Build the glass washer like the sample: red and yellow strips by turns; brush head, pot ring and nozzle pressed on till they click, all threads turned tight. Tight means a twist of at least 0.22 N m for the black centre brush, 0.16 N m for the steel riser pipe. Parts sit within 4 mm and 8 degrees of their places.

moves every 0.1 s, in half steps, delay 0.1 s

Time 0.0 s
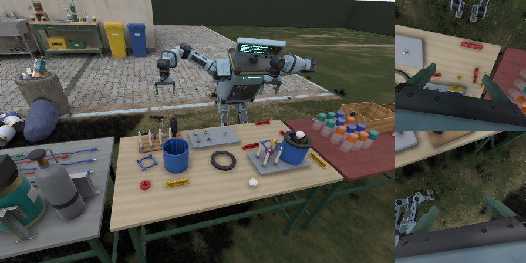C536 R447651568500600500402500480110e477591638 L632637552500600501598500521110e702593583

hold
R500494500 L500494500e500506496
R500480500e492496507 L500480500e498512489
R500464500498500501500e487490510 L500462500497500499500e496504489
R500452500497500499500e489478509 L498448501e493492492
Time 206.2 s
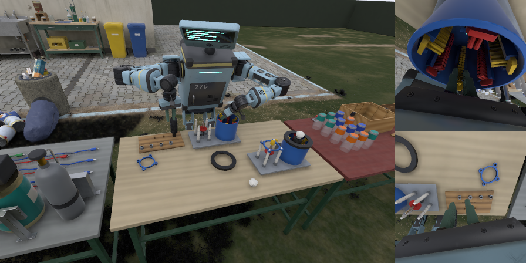C536 R468644469500600500412500453023e400596504 L552676525462583541429502430013e641614535

hold
hold
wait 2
R500500500500500500540 L500500500500500500510
R500500500500500500540
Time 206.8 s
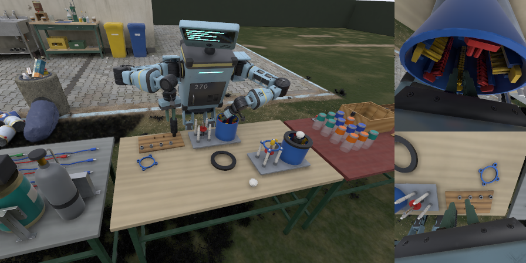C536 R468644469500600500412500453023e400596504 L552678525462583541429501430013e641615535

R500500500500500500540
R500500500500500500540
R500500500500500500540
R500500500500500500540
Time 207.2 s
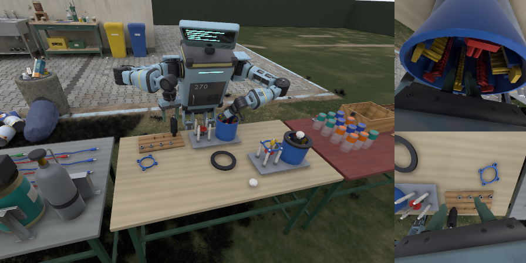C536 R468644469500600500412500453071e400596504 L552678525462583541429501430023e641615535

R500500500500500500532
hold
hold
hold
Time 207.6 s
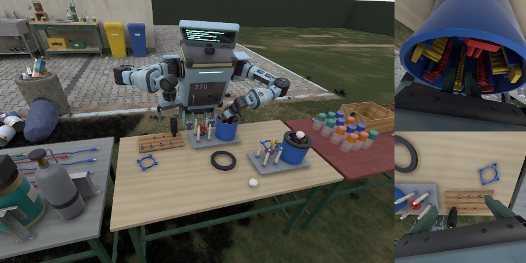C536 R468644469500600500412500453110e400596504 L552678525462583541429501430023e641615535

R492512495500510500500 L500486500
R477534486500526500500 L500460500
R461556474500544500500 L508444498499500498500
R447576467500560500500 L520440495496500498500
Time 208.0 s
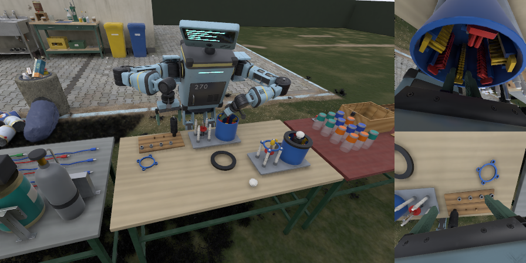C536 R465649467500600500406500465110e399597505 L552672524462583540429501430023e642613535

R440586462500568500500 L548442490490500492500
R439590460500572500500 L580448482486500485500
R439590460500572500500 L600456477482500483500
R439590460498570501500e494518509 L609462476481500481500
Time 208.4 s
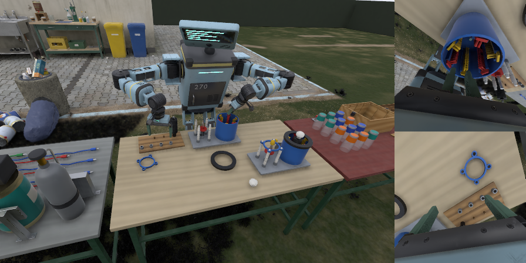C536 R452668459500600501401499517110e395603508 L565660521469589533429501430023e647604541

R440588462497568499500 L613466474480500479500
R442588462497568499500 L615470473479500477500
R447588467500562500500 L615470473479500477500e528474562
R459576471500550500500 L613470474480500479500
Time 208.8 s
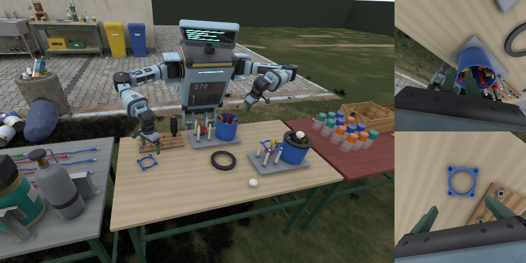C536 R438688451499600500423499564110e395608509 L590652515483597518429501429023e656597555

R471564480498534501500 L607472475481500481500
R484550489498520501500 L594474478484500482500
R491530494500510500500 L576478482486500485500
R496512498 L555484486489500490500
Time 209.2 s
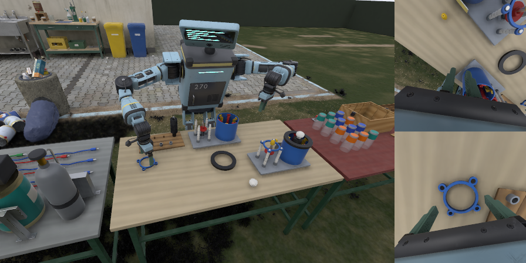C536 R433701447499600500440499580110e398613507 L612646510496600505429501429023e661594567

L532490490493502492500
L512496497
L502500499
hold
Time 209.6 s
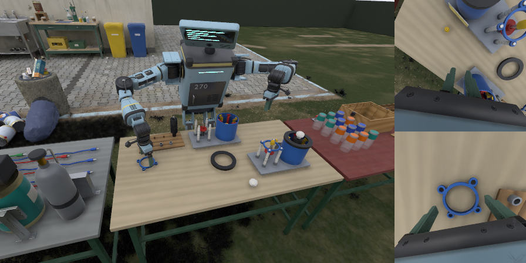C536 R432702447499600501441499581110e398614506 L618644508500600501429501430023e662594571

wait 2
R498516501
R499530503501500497500
R499532503
R500524500500500500500
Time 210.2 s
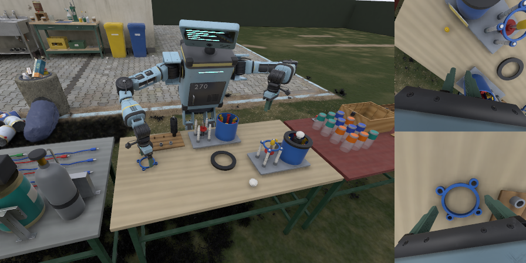C536 R432705447500600501441499581110e399615506 L618645508500600501429501430023e662594571

R500514500
hold
hold
hold
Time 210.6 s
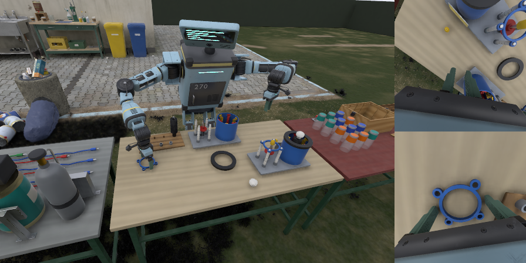C536 R432708447500600501441499581110e399617505 L618645508500600501429501430023e662594571

R500500500500500500479
hold
hold
hold
hold
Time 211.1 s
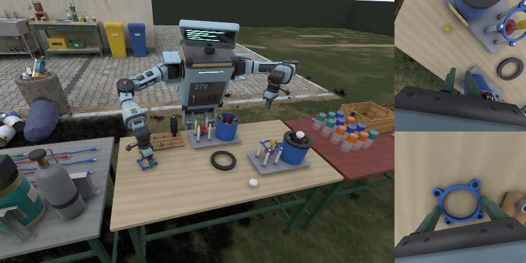C536 R432708447500600501441499581093e399617505 L618645508500600501429501430023e662594571

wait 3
R500478500
R500456500e488476507
R498438501
R498432501
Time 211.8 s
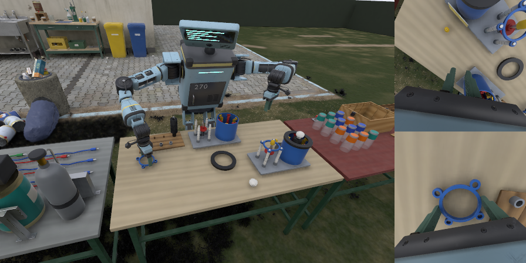C536 R432702447500600501441499580093e398614506 L618645508500600501429501430023e662595571

R500436500
R500450500
R500472500
hold
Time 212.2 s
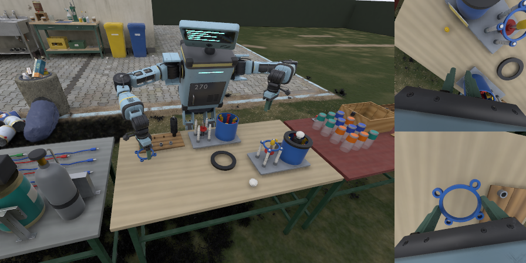C536 R432690447500600501441499581093e395610509 L618645508500600501429501430023e662595571

hold
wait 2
B500503496
B501508489
B501514481
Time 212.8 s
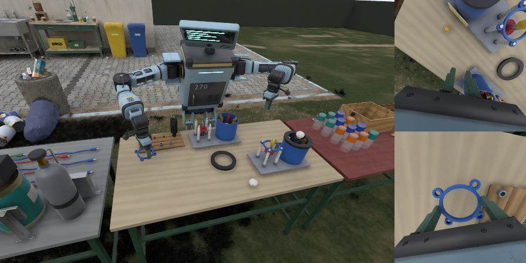C536 R432689448500600501441499581093e395610510 L618644508500600501428501430023e663595570

B501520473
B502525467
B503528462
B503531457
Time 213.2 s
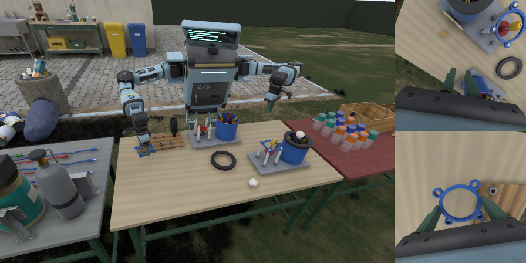C536 R429689456500600501447499585093e398610521 L619644502501600501423501436023e669595560

B503533454
B503535452
B504535451
B504534453
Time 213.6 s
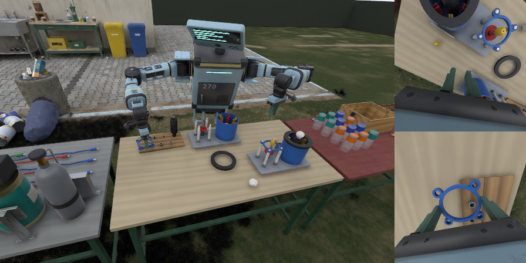C536 R426689471500600501460499592093e404610540 L621644490501600501415501447023e678595542

B503533455
B502530459
B502527463
B502522470
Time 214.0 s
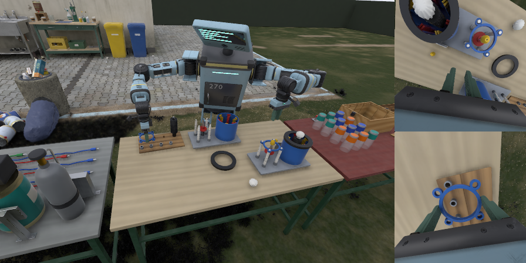C536 R426689487500600501473499596093e413610558 L621645479501600501409501460023e685595522

B502517476
B501512483
B500506491
hold
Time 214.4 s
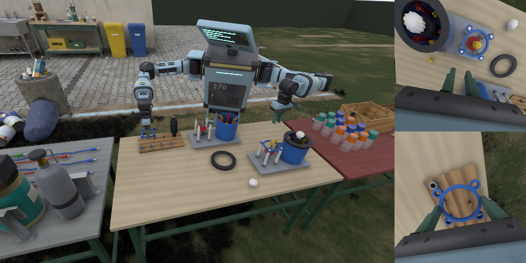C536 R426689496500600501480499598093e419610568 L620645472501600501406501467023e687595510

hold
hold
hold
hold
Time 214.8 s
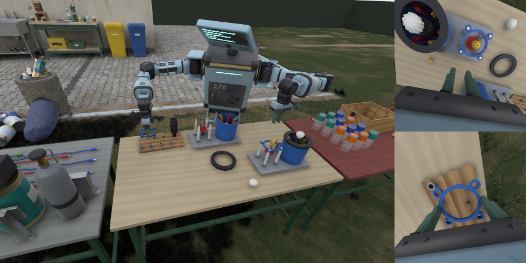C536 R426689496500600501481499598093e419610568 L620644472501600501406501467023e687595510

hold
hold
R501470495
R505434490500496500500
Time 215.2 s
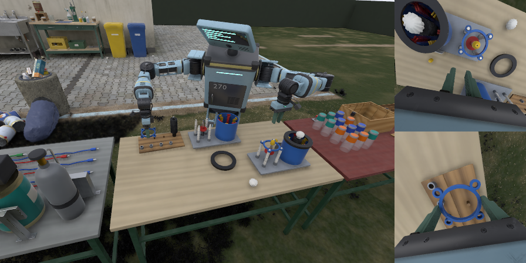C536 R426689496500600501481499598093e419610568 L620645472501600501406501467023e687595510

R519406493501490502500
R534398503501482502500
R562404509500468500500
R588426515502454499500
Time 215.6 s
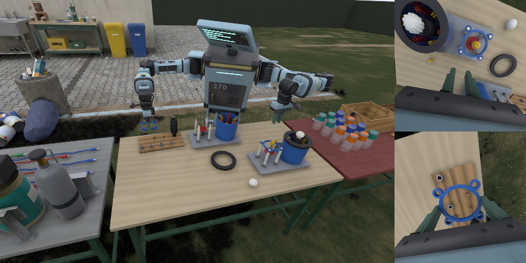C536 R430671495499600501473499596093e419605570 L620645472501600501406501467023e687595510

R609452514502444499500e505482481
R619474515502440499500e507484473
R622484517500438500500
R622488517499438498500
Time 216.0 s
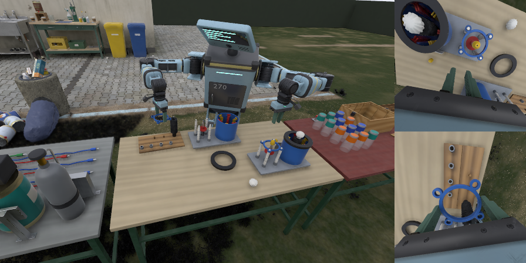C536 R453659498500600501438499578093e419601566 L620645472501600501406501467023e687595510

R621490518501438497500
R621488518502438499500e529488431
R621488516502438499500e536482424
R624488516502436499500
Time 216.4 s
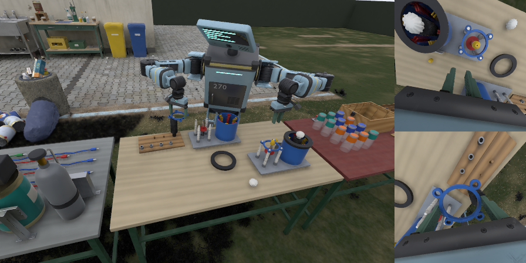C536 R479657501500600501409499541093e424600554 L620645472501600501406501467023e687595510

R622494517499438498500
R616510519499440498500
R597530514501450497500
R573548509502462499500
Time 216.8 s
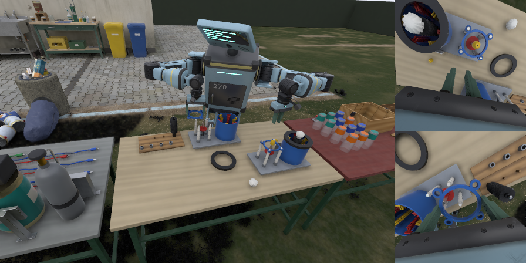C536 R506656505500600501400500494093e436598535 L620645472501600501406501467023e687594510

R540552504500480500500e530522468
R515542502499492498500e512516488
R503524501
hold
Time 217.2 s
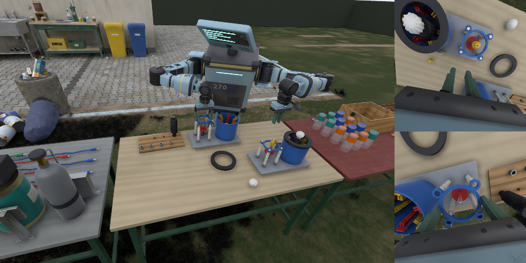C536 R517666506500600501403500475093e443603526 L620645472501600501406501467023e687595510

hold
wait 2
R500502500
R500504500
R500508500498500501500
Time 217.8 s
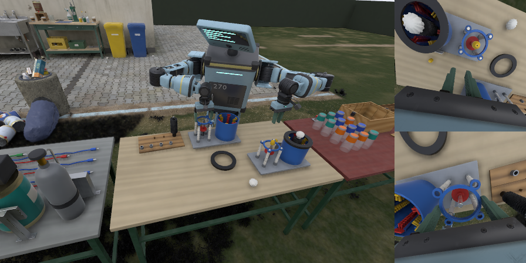C536 R517667506500600501403501476093e443604527 L620645472501600501406501467023e687595510

R498508501
R498508501
R500510500
R500510500
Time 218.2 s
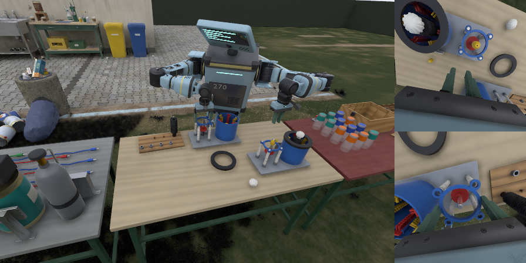C536 R516669506500600500403500476093e443605527 L620645472501600501406501467023e687595510

R500510500
R500510500
R500510500
R499510498
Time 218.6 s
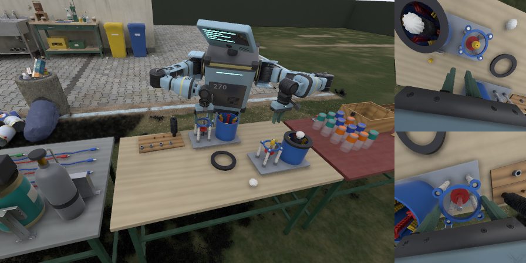C536 R516671506500600500403500476093e443606527 L620645472501600501406501467023e687595510

R499510498
R500508500
hold
hold
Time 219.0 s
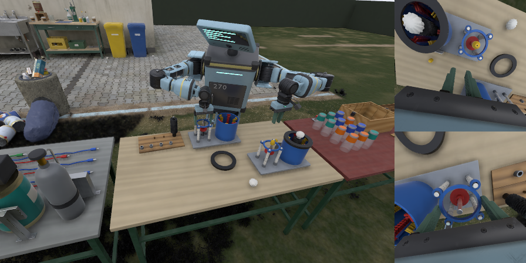C536 R516673506500600500403500476093e443607526 L620645472501600501406501467023e687595510

hold
R500504500500502500513
hold
hold
hold
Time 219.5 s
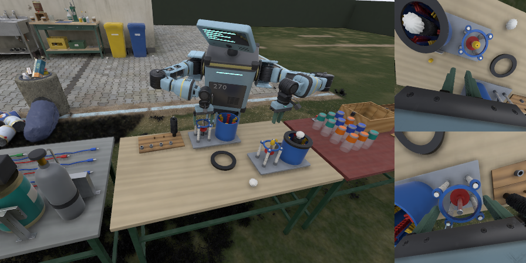C536 R516673506500600500403500476106e443607526 L620645472501600501406501467023e687595510

R498486501
R496464500500502500500
R474450504500516500500
R439450507500538500500
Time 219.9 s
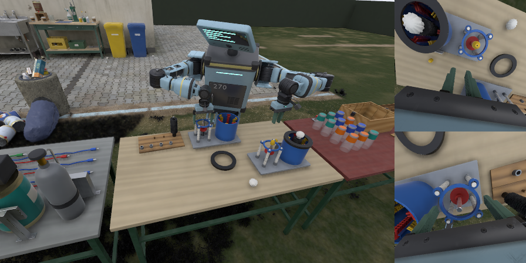C536 R516670506500600500403500477106e443606527 L620645472501600501406501467023e687595510

R407458512500558500500
R389470513500568500500e430480596
R382478513501572502500
R382480513501574502500
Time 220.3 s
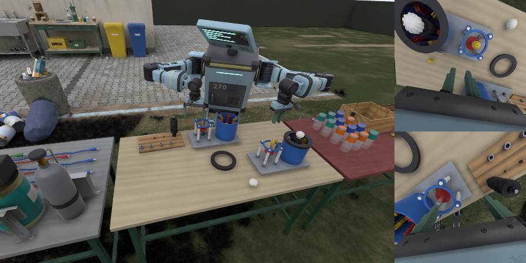C536 R498661508500600500401500516106e430601543 L620645472501600501406501467023e687595510

R392488514500570500500
R401496511500562500500
R424508509501546502500
R449518505501530502500
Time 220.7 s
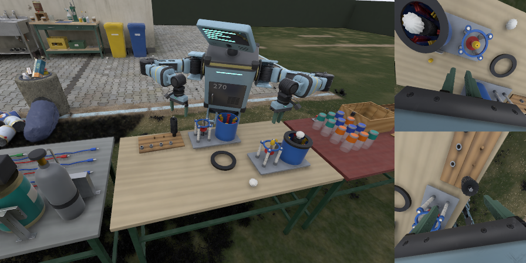C536 R474658512500600500423500564106e420601566 L620645472501600501406501467023e687595510

R475518501498516501500
R491510501498506501500
hold
hold
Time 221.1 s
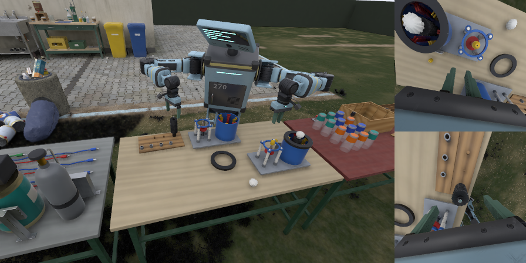C536 R467661513499600500434500575106e418603572 L620645472501600501406501467023e687594510

hold
hold
R503522501502500499462
R503548501
R503562501502498499500
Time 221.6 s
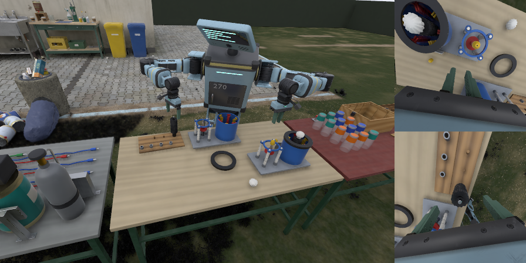C536 R467664513499600501434499575096e418603571 L620645472501600501406501467023e687594510

R501562502e502512492
R500552500
R500536500
R500518500
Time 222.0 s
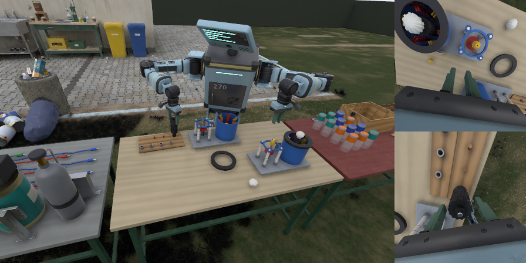C536 R467677513500600501433499574068e419606570 L620645472501600501406501467023e687595510

R500506500
hold
hold
R500500500500500500477
hold
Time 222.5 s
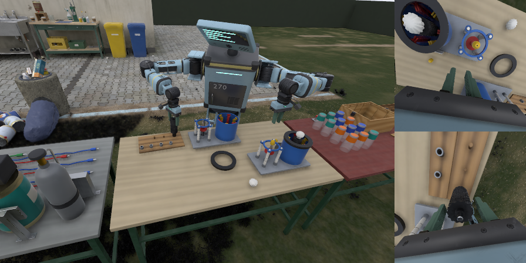C536 R467678513500600501433499574068e419607569 L620645472501600501406501467023e687595510

hold
hold
hold
hold
R500478500
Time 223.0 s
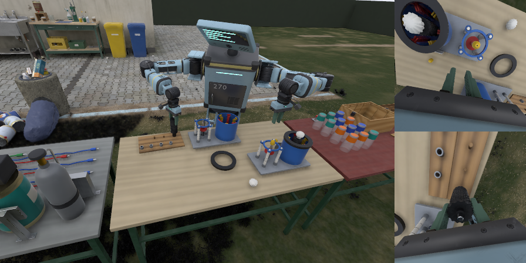C536 R467678513500600501433499574049e419607569 L620645472501600501406501467023e687595510

R500454500
R500432500
R501418502
R504400500500498500500
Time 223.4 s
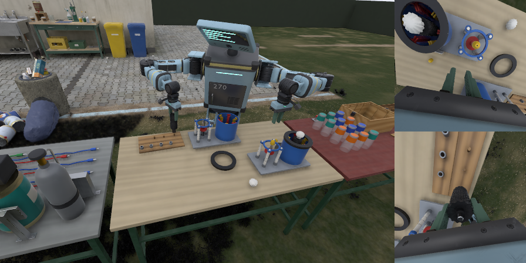C536 R467667513500600501433499574049e418605571 L620645472501600501406501467023e687595510

R512388500500494500500e503460493
R536390502500478500500
R561402505500460500500
R587434506503442501500
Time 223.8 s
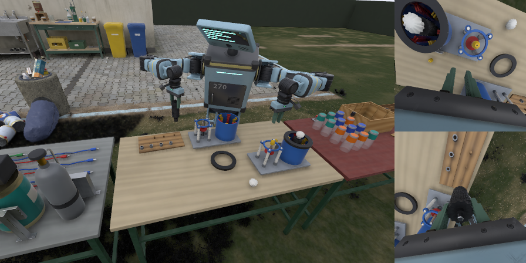C536 R473643513500600500424500565049e419597569 L620644472501600501406501467023e687594510

R608462505502430499500
R618484506502424499500e551468402
R622494508500422500500
R625496509499420498500
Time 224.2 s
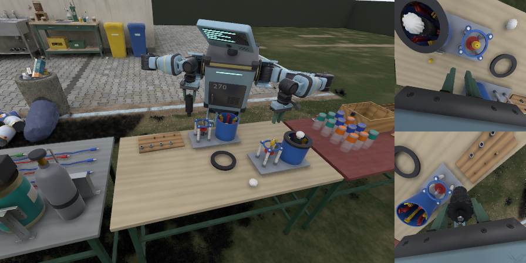C536 R496636514499600501401499517049e427590550 L620645472501600501406501467023e687595510

R622496508501422497500
R621498507501422497500e591486408
R621498507501420497500e603486415
R622496508499420498500e610492422
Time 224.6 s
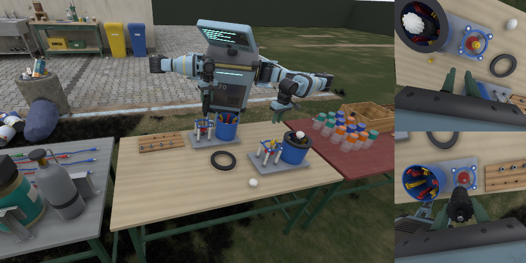C536 R523635515499600501409500458049e445586528 L620645472501600501406501467023e687595510

R622500508499422498500e617500431
R617520509499424498500e616514441
R606544506501430497500e608530454
R579576504502448499500e583548467
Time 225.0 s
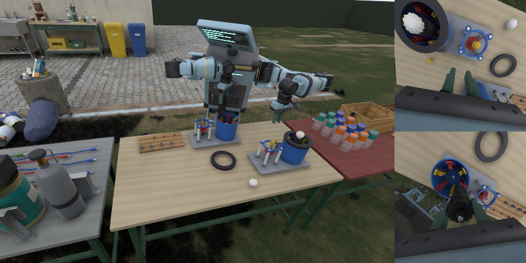C536 R549638516499600501448501414049e470586512 L620645472501600501406501467023e687595510

R550600502499466498500e550558479
R524604502499482498500
R506592499
R499572498
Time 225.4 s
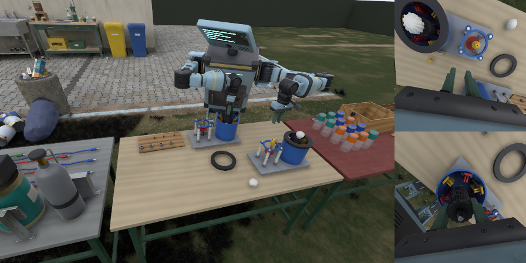C536 R559658517499600501470501405049e483598506 L620645472501600501406501467023e687595510

R499548498
R498526501
hold
hold
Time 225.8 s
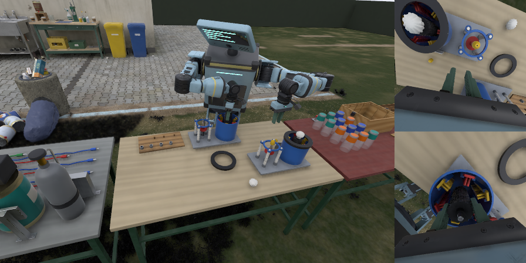C536 R559667517500600501469501405049e484605506 L620645472501600501406501467023e687595510

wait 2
R499502498
R499506498498500501500
R500510500
R500510500
